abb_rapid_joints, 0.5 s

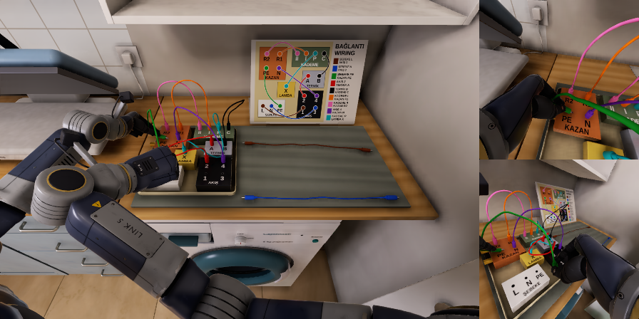R joints -72 59 12 56 -73 -106 103, 456 183 1042, 51 3 -86, 50 -83 26, 2, tips 16 34 124, 16 56 126, 7 45 62, -10 43 56, -22 42 51. L joints 57 69 -79 77 61 -45 61, 659 281 979, 28 -55 -79, -88 -47 3, 0, tips 14 -40 125, 17 -50 125, 7 -44 68, -10 -41 60, -22 -40 55. Torso joints 595. Base. Head 0 48. Camera 112 3 1454, 67 0 -75, 0 -100 0
T_ROB_R: MoveAbsJ [-72.4,59.1,12.0,55.8,-73.3,-106.4,103.0], vmax, fine, tool0;
T_ROB_R: g_MoveTo 1.6;
T_ROB_R: Set_thumb [15.9,34.1,124.1];
T_ROB_R: Set_index [16.3,56.3,125.7];
T_ROB_R: Set_middle [6.7,45.0,62.2];
T_ROB_R: Set_ring [-10.1,43.0,55.8];
T_ROB_R: Set_little [-21.9,42.2,50.6];
T_ROB_L: MoveAbsJ [57.1,68.7,-79.4,77.2,61.0,-45.3,61.1], vmax, fine, tool0;
T_ROB_L: g_MoveTo 0.0;
T_ROB_L: Set_thumb [14.4,-40.0,125.1];
T_ROB_L: Set_index [16.9,-50.3,125.3];
T_ROB_L: Set_middle [6.7,-43.6,67.7];
T_ROB_L: Set_ring [-9.6,-41.0,60.4];
T_ROB_L: Set_little [-21.6,-40.3,54.9];
Set_torso [594.9];
Set_base [0.0,0.0,0.0];
Set_head [0.0,48.1];

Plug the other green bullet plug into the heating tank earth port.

T_ROB_R: MoveAbsJ [-71.5,60.3,14.0,49.5,-72.5,-104.2,123.2], vmax, fine, tool0;
T_ROB_R: g_MoveTo 0.4;
T_ROB_R: Set_thumb [17.9,46.4,120.2];
T_ROB_R: Set_index [18.0,45.2,121.8];
T_ROB_R: Set_middle [6.7,45.0,62.1];
T_ROB_R: Set_ring [-10.2,43.2,55.6];
T_ROB_R: Set_little [-21.5,42.2,50.6];
T_ROB_L: MoveAbsJ [57.1,68.7,-79.4,77.1,61.0,-45.2,61.1], vmax, fine, tool0;
T_ROB_L: Set_thumb [15.5,-48.0,122.8];
T_ROB_L: Set_index [17.8,-44.9,123.5];
T_ROB_L: Set_middle [6.6,-43.6,67.6];
T_ROB_L: Set_ring [-9.8,-41.1,59.5];
T_ROB_L: Set_little [-21.3,-40.2,55.1];
